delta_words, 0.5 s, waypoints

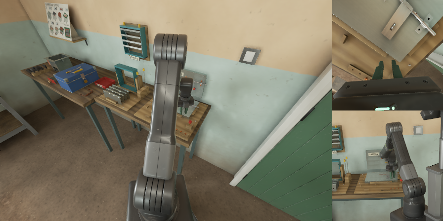R 118 636 673, 0 100 0, 98 0 19, 23. Base. Camera 698, 0 68 74, 100 0 0

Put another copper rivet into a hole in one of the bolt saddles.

R left 66 down 3 near 84 cw 35 B500500500
